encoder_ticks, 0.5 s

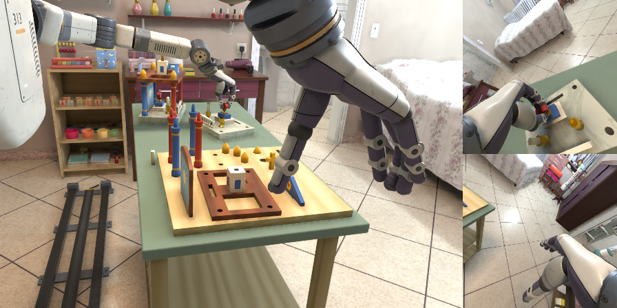R joints 5 110 -2 116 -89 51 -149, 484 -419 287, 0 0 -100, 100 0 0, 96, tips 15 -12 123, 21 106 124, 4 106 125, -13 107 122, -28 104 102. L joints 70 67 -80 66 68 -44 28, 634 584 93, 2 2 -100, -93 -35 -2, 9, tips 15 -34 124, 23 -57 126, 6 -58 125, -10 -41 61, -21 -40 55. Torso joints 671. Base. Camera 294 -704 439, 26 89 -38, 96 -26 5
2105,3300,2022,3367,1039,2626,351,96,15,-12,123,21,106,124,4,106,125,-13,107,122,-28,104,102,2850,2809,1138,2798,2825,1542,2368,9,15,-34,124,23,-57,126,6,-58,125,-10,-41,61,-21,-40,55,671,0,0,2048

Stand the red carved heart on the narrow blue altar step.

2104,3300,2023,3367,1039,2626,352,96,15,-12,123,21,106,124,4,106,125,-13,107,122,-28,104,102,2849,2809,1138,2797,2825,1542,2367,11,15,-32,124,24,-60,126,6,-60,125,-10,-41,60,-21,-40,56,671,0,0,2048
